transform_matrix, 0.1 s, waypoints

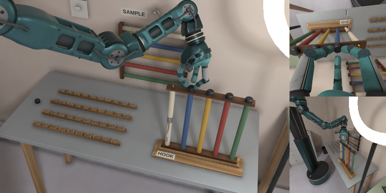R 618 -139 1081, 0 0 -100, -4 100 0, 22, tips 0 -20 152, 16 9 152, -17 10 152. Base. Camera -49 -744 1759, 47 61 -64, 80 -59 2
matrix: -0.999 -0.039 -0.001 0.618 -0.039 0.999 0.003 -0.139 0.001 0.003 -1.000 1.081; gripper: 0.022; thumb: 0.000 -0.020 0.152; index: 0.016 0.009 0.152; middle: -0.017 0.010 0.152
base: 0.000 0.000 0.000

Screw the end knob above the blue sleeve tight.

matrix: -0.868 -0.496 -0.003 0.617 -0.496 0.868 0.003 -0.140 0.001 0.003 -1.000 1.081; gripper: 0.024; thumb: 0.000 -0.022 0.152; index: 0.019 0.011 0.152; middle: -0.018 0.011 0.152
